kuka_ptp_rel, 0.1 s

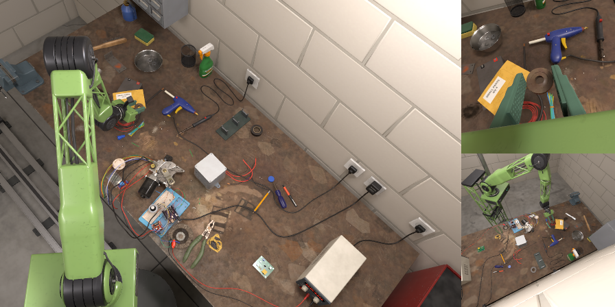R joints -2 56 122 -136 52 -2, 870 -109 163, 61 -53 -60, -66 -76 0, 42. Torso joints 936. Base. Camera -84 -303 1675, 41 -13 -90, -8 -99 10

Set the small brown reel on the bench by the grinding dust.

PTP_REL {A1 -0.06, A2 -0.01, A3 0.02, A4 0.07, A5 0.04, A6 -0.02}
GRIP(36.4)
SET_base({forward 1.7, left 1.2, turn_left 2.58})
